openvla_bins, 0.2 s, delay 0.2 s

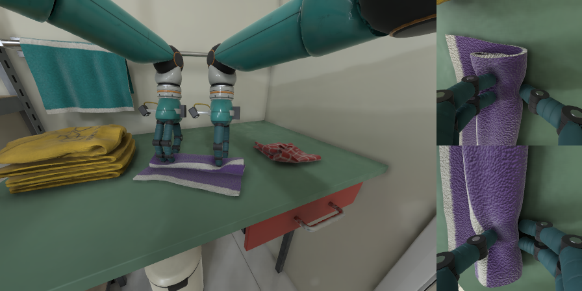R 4 34 389, -3 98 18, 12 -17 98, 24, tips 0 -23 145, 12 19 146, -12 18 147. L -128 25 408, -3 98 19, 15 -19 97, 26, tips 0 20 146, 12 -23 147, -12 -23 147. Base. Head 0 24. Camera 1074, 0 -91 -41

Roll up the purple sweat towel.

128 128 127 129 128 128 4 128 130 128 128 126 128 128 126 128 128 128 127 128 128 128 11 128 128 128 128 129 128 128 130 128 128 128 128 128 128
